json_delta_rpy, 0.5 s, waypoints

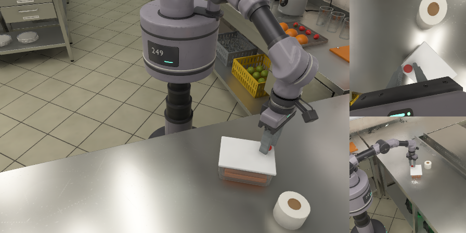R 433 505 82, 0 0 -100, 94 -33 0, 35. Camera 1034 507 664, -67 -34 -66, -46 89 0

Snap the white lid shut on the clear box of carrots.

{"arm": {"position": {"x": -1.8, "y": -7.3, "z": 5.6}, "rotation": {"roll": 0.1, "pitch": 0.1, "yaw": 0.1}, "grip": 0.68}}
